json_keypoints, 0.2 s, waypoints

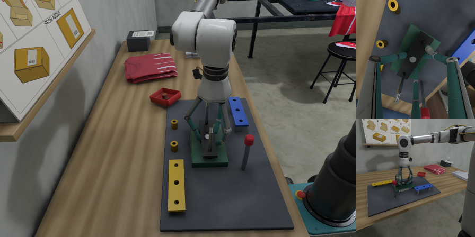R 507 -16 54, 0 1 -100, -100 9 0, 45, tips 0 -34 199, 23 14 198, -22 14 198. Camera 625 473 542, -4 -77 -64, -100 8 -4
{"arm": {"points": [507.1, -16.4, 174.4, 539.3, -18.5, 54.3, 474.4, -12.9, 54.4], "thumb": [0.0, -33.8, 199.2], "index": [22.6, 14.2, 198.1], "middle": [-22.4, 14.2, 198.4]}}

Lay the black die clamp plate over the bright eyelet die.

{"arm": {"points": [507.3, -15.6, 166.3, 532.3, -17.4, 46.3, 482.8, -13.0, 46.3], "thumb": [0.0, -21.3, 196.9], "index": [22.5, 6.4, 197.2], "middle": [-21.8, 5.8, 197.3]}}
